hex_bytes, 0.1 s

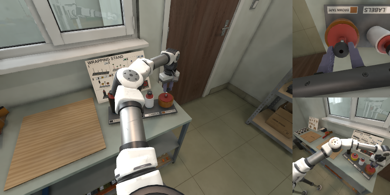R 135 511 638, 2 100 0, -90 2 -43, 31. Base. Camera 659, 0 67 74, 100 0 0

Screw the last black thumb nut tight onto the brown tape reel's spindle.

7F380085C800800800C99800800800
